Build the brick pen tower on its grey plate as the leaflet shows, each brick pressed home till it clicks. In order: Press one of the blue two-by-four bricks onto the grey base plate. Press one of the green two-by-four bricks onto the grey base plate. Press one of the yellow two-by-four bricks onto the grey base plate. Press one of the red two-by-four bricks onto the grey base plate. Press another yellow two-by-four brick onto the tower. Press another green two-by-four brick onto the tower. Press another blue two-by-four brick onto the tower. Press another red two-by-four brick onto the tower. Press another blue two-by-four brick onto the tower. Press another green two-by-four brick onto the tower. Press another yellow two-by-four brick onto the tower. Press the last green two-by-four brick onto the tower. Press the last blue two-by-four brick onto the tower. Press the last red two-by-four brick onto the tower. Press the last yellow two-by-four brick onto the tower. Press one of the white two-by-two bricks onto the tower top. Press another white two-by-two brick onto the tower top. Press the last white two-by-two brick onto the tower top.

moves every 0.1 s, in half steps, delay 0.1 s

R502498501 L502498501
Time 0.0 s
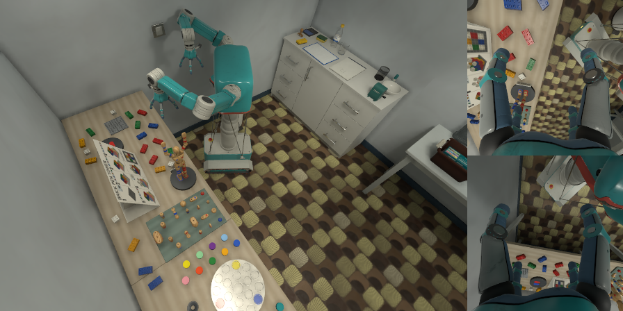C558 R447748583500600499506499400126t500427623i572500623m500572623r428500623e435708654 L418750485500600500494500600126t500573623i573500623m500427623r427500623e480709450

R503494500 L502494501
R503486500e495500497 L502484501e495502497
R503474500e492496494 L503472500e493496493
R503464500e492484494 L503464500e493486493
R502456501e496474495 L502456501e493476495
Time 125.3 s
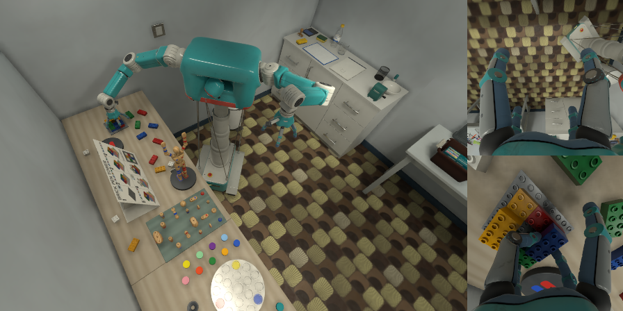C558 R322818511500600501565501424025t500483622i576500622m500522622r425500622e362735564 L568701410500600500402500519126t500573623i573500623m500427623r427500623e616679453

hold
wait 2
R502510501
R502518501
R502524501
R502526501
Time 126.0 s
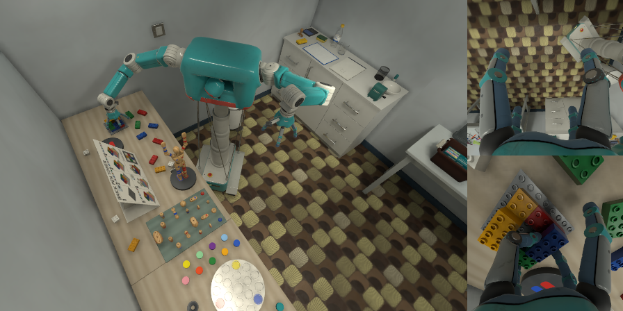C558 R322819511499600500565501424025t500484621i576500622m500522622r425500622e362736563 L569701410500600500402500519126t500573623i573500623m500427623r427500623e616679453

R502522501t500523486m500465477
hold
hold
R502514501t500513494m500481491
R502506501t500500499m500499501
R502500501t500499500m500501500
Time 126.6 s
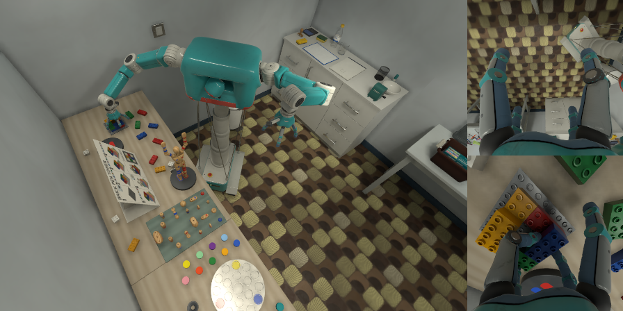C558 R322820511499600500565501424025t500483622i576500622m500521622r425500622e362736563 L569702410500600500402500519126t500573623i573500623m500427623r427500623e616679453

R500492503t500498500m500502500
R500480503t500497500m500503500
R500470500t500490500i506500497m500507500r494500497
R500464500t500488501i512500494m500510501r488500494
R504460498500502500500t500490501i514500491m500507500r488500493
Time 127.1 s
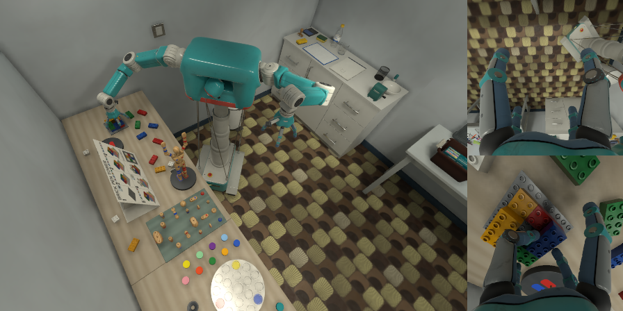C558 R322816511500600501565501424035t500478622i576500622m500526622r424500622e361734565 L568701410500600500402500519126t500573623i573500623m500427623r427500623e616679453

R531446486500512500500t500494501i514500490m500504500r489500493
R563438471500524500500r494500495
R587456459500534500500i508500493r494500495
R602482453500540500500i507500494r495500496
R612496450501546498500
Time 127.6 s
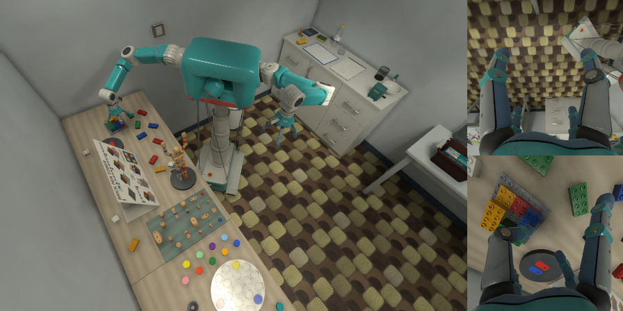C558 R334804505499600501552501414052t500467623i590500614m500533623r412500616e360727568 L568701410500600500402500519126t500573623i573500623m500427623r427500623e616679453

R614500451501548498500i506500495e512548484
R616502455498548499500i503500497r496500497
R616504458498548499500i503500497r497500498
R613506459500548500500i501500499r497500497
R613510459500548500500r497500497
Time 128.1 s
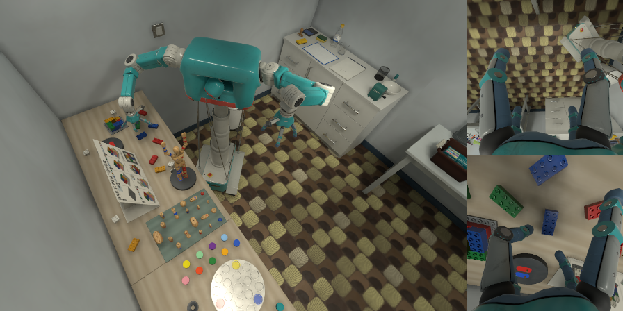C558 R365804492500600501511501401052t500467623i595500609m500533623r409500613e364739563 L568701410500600500402500519126t500573623i573500623m500427623r427500623e616679453

R615518460498546499500r495500496
R608524465498540499500
R584530474500530500500
R555530484500520500500
R526520495
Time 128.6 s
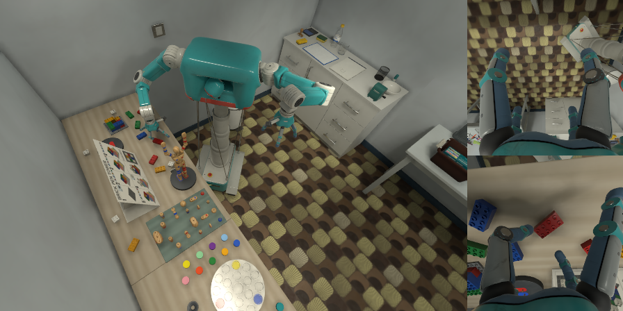C558 R394811482500600500473500404052t500467623i596500608m500533623r404500609e374758552 L568701410500600500402500519126t500573623i573500623m500427623r427500623e616679453

R507508501
hold
hold
R500498500500502500500
hold
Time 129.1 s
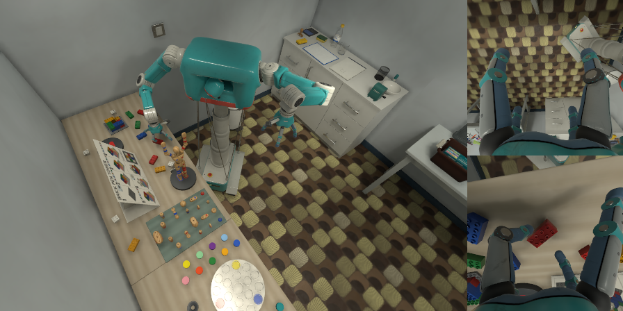C558 R397814481500600500469500405052t500467623i596500608m500533623r404500609e376761550 L568701410500600500402500519126t500573623i573500623m500427623r427500623e616679453

hold
hold
R498524499t500505500m500496500
R498548496
R500550497t500505500m500496500
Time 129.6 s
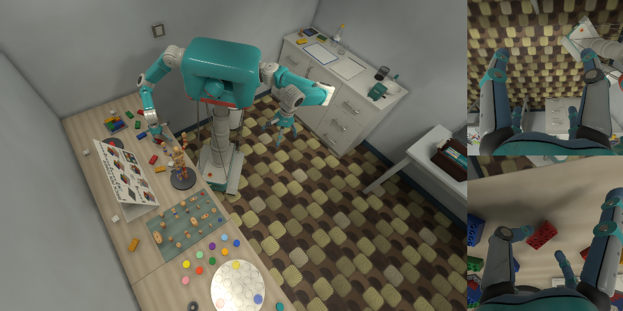C558 R397818481500600500468500405049t500469623i596500608m500531623r404500609e377761550 L568701410500600500402500519126t500573623i573500623m500427623r427500623e616679453

R501538498t500505500m500496500
R502522501t500505500m500496500
R502508501t500505500m500496500
Rt500505500m500496500
Rt500505500m500496500
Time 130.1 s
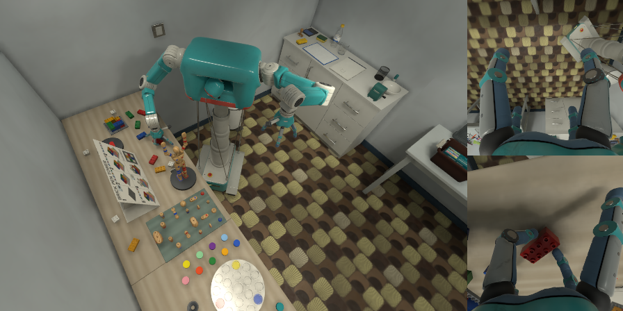C558 R397825480500600500468500405035t500477623i596500608m500526623r404500609e380764550 L568701410500600500402500519126t500573623i573500623m500427623r427500623e616679453

Rt500505500m500496500
Rt500505500m500496500
Rt500501500m500499500
R499498502500502500500t500510495i498500502m500485493r501500501
Rt500519488i495500504m500472483r504500503
R502494501t500525483m500464475r506500505
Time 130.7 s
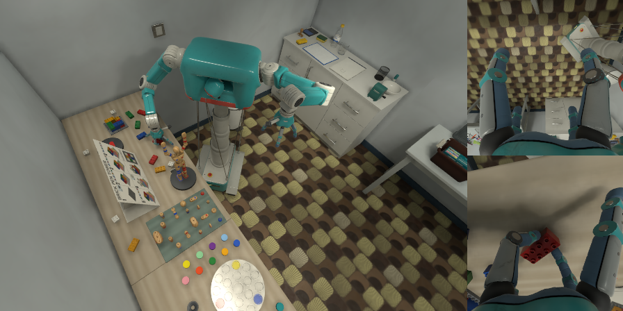C558 R397825480500600500468500405028t500481623i596500609m500523623r404500609e380764550 L568701410500600500402500519126t500573623i573500623m500427623r427500623e616679453

R502464501i495500504m500466477
R492434504t500523485i495500504r505500504
R458426518500504500500i495500504r505500504
R422432536501512498500i494500504m500465477r506500504
R399452546501518498500i494500504r506500504e470452558
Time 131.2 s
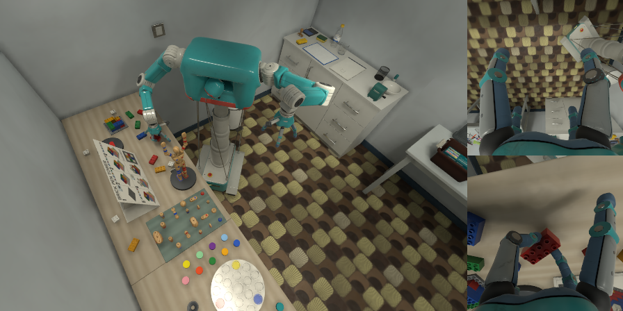C558 R393814482500600500466500406025t500483622i589500615m500522622r411500614e375760552 L568702410500600500402500519126t500573623i573500623m500427623r427500623e616679453

R390470551500520500500e481456561
R387482554500522500500i495500503r505500503
R383488556500524500500
R385492557502524501500
R386492559502524501500i497500501r502500501
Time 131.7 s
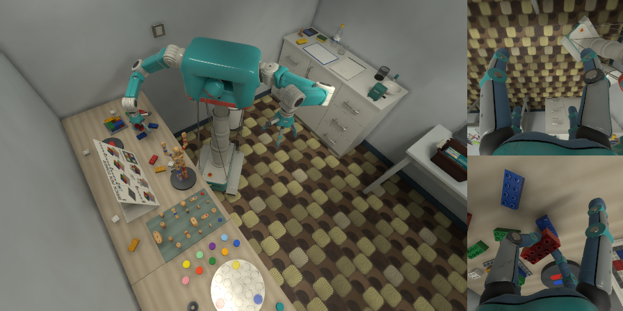C558 R363806495501600500448501414025t500483622i582500619m500522622r418500619e370747568 L568701410500600500402500519126t500573623i573500623m500427623r427500623e616680453

R385494560502524501500
R387496561502524501500
R390504564499524502500i496500502r502500501
R397512562499520502500
R420522552500516500500
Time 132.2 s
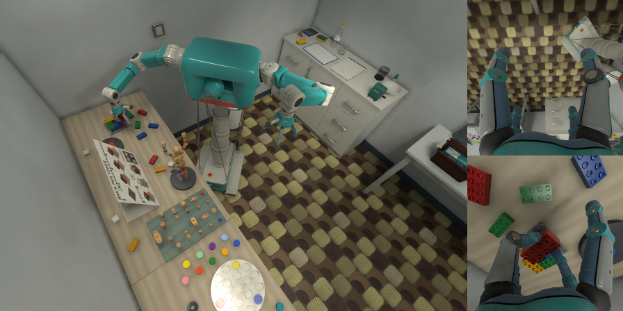C558 R332805512501600500430501428025t500483622i578500621m500522622r420500620e368740574 L568701410500600500402500519126t500573623i573500623m500427623r427500623e616680453

R447526535502510501500
R475520516500506503500
hold
hold
hold
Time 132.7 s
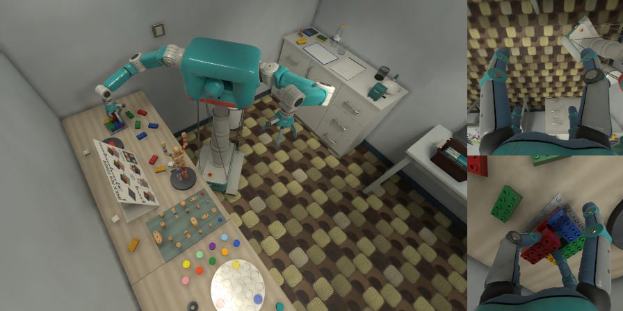C558 R320811520501600500424500435025t500483622i575500622m500522622r422500621e368741572 L568701410500600500402500519126t500573623i573500623m500427623r427500623e616680453

hold
hold
hold
R503516502
R504534501
R503530500
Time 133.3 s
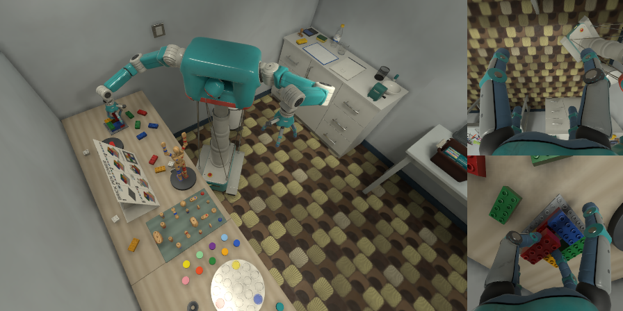C558 R320813520500600500424500435025t500483622i575500622m500522622r422500621e368741572 L568701410500600500402500519126t500573623i573500623m500427623r427500623e616680453

R501520498
R501512498
R500508500
hold
hold
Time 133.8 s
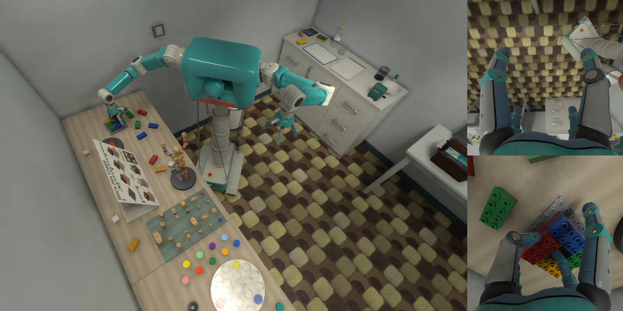C558 R320818520500600500424500435025t500483622i575500622m500522622r422500621e369744570 L568701410500600500402500519126t500573623i573500623m500427623r427500623e616680453

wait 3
Rt500512494m500480491
R500500503t500499500m500499500
R500496503t500499500m500501500
R500492503t500498500m500502500
R500482503t500498500m500502500
R500472500
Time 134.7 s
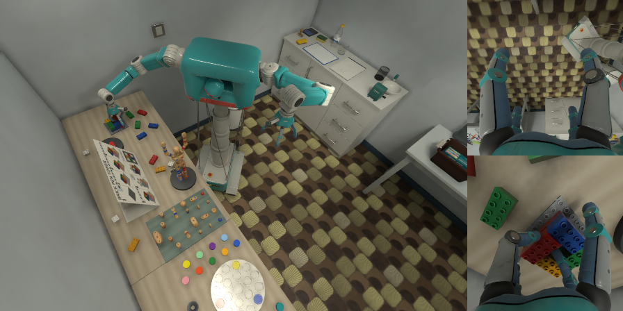C558 R320817520500600500424500435030t500481622i575500622m500524623r422500621e369744570 L568701410500600500402500519126t500573623i573500623m500427623r427500623e616680453

R500478500t500498500i501500499r499500499
Rt500496500i511500494m500499500r491500494
Ri512500494m500500501r487500491
Rt500496501i512500493r489500493
Rt500503501i514500490m500497501r488500491
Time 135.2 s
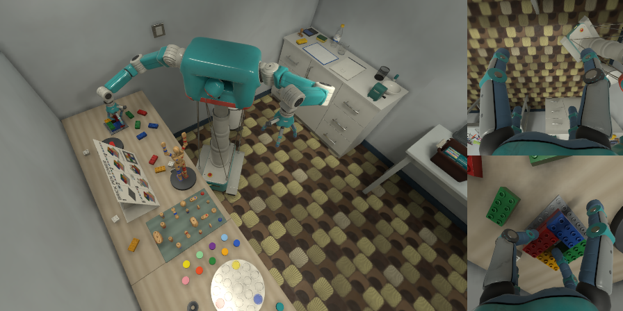C558 R320814520500600500424500435035t500477622i583500619m500525623r416500617e368742571 L568701410500600500402500519126t500573623i573500623m500427623r427500623e616680453

R495500506m500495500r492500494
R491500511t500505500m500494500
R489498511t500505500m500494500
R489498511t500505500m500494500
R492500507t500505500m500494500
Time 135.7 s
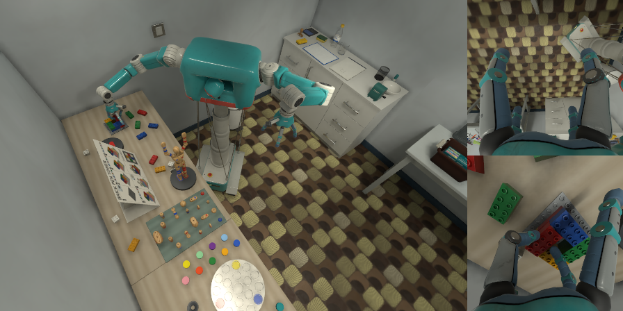C558 R319814522500600500424500435026t500481623i596500609m500520624r404500609e368742571 L568701410500600500402500519126t500573623i573500623m500427623r427500623e616680453

R498500503t500505500m500494500
R500504500t500505500m500494500
R502510501t500505500m500493499
R502516501t500505500m500494500
R503522502t500506499m500494499
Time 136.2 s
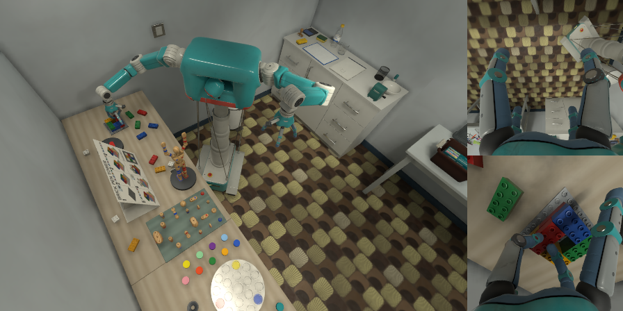C558 R317815522500600500424500435012t500487624i596500609m500512624r404500608e368742571 L568701410500600500402500519126t500573623i573500623m500427623r427500623e616679453

R503528502t500507499m500499499
R502532504t500507499
R503530502t500507496m500490495
Rt500515490i498500502m500475485r504500503
Rt500523483i495500504m500464473r505500504
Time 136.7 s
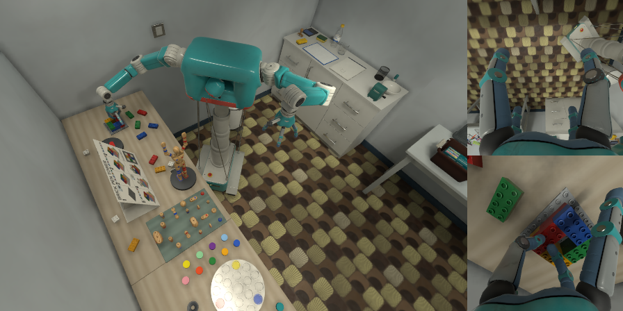C558 R318816522500600500424500435009t500491624i596500609m500513624r404500608e368743570 L569702410500600500402500519126t500573623i573500623m500427623r427500623e616680453

Rt500526480i493500506m500462469r505500504
R503524502t500525481m500464470r504500503
R503510502t500515489i498500501m500475482r501500501
R503492502t500494498i503500497m500501496r497500498
R503480502t500483500i503500497m500520500r495500496
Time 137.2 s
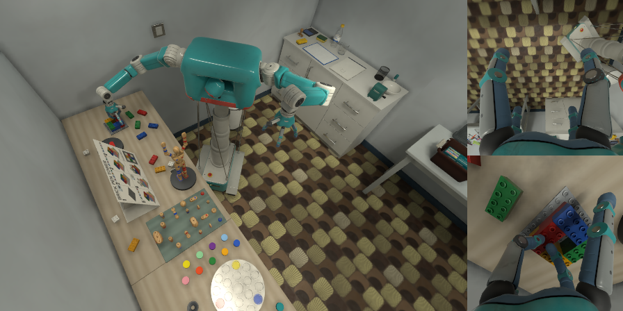C558 R317816522500600500424500435007t500490623i590500614m500511623r409500613e368743570 L569702410500600500402500519126t500573623i573500623m500427623r427500623e616680453

R503468500t500477501i505500496m500525501r495500496
R502460501t500479501m500524502
R499458502499498502500t500490501m500512501
R514462511500492500500t500497500i503500497m500504500
R538470527500486500500i503500497
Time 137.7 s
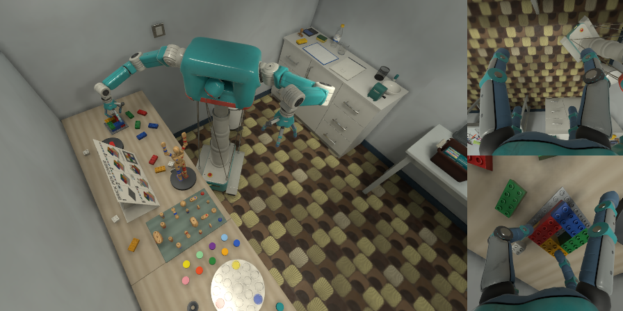C558 R317808522500600500425500434053t500466623i593500612m500533623r403500608e367739573 L568701410500600500402500519126t500573623i573500623m500427623r427500623e616680453

R564484542500476500500t500501500i503500497
R582500554500468500500
R590508557498464499500i503500497
R590512557500466497500
R587520557501468498500i503500497
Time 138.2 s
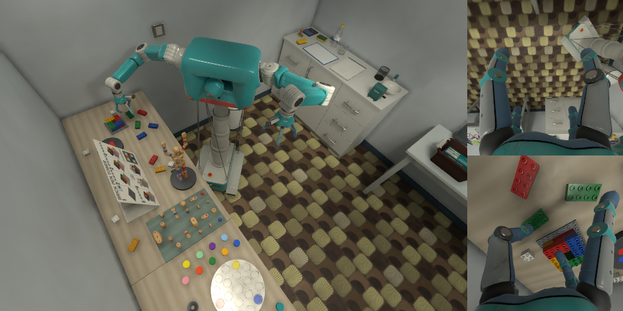C558 R335805534500600500442500418053t500467623i593500612m500534623r403500608e376733591 L568701410500600500402500519126t500573623i573500623m500427623r427500623e616680453

R582526554500470500500i506500495
R562528541498478499500
R540526526498486499500i503500497
R519518512i502500498
R505508504
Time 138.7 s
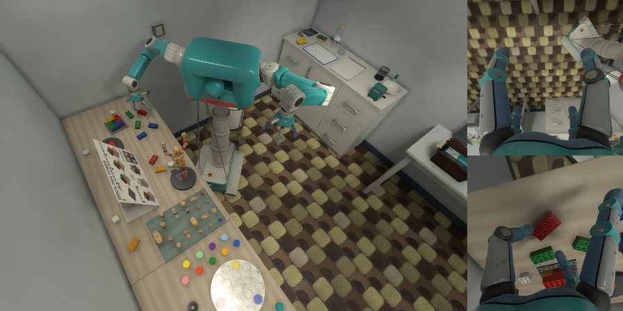C558 R354812546500600500463500407053t500467623i596500609m500534623r403500608e388731603 L568701410500600500402500519126t500573623i573500623m500427623r427500623e616680453

Ri503500497
hold
hold
R497524498t500505500i502500498m500495500
R495548496
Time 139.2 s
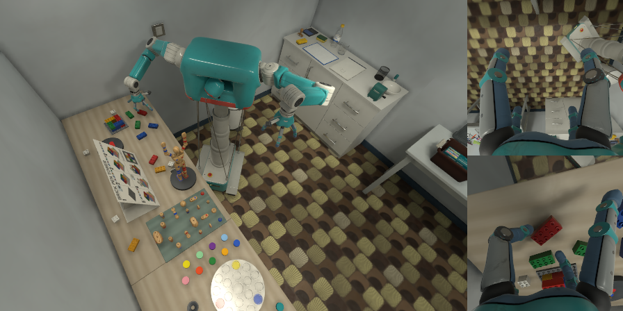C558 R354814546500600500464500407053t500467623i594500610m500534623r403500608e389731604 L568701410500600500402500519126t500573623i573500623m500427623r427500623e616680453

R497550498t500505500
R500540500t500505500m500495500
R500524500t500505500m500495500
R500510500t500505500m500495500
Rt500505500m500495500
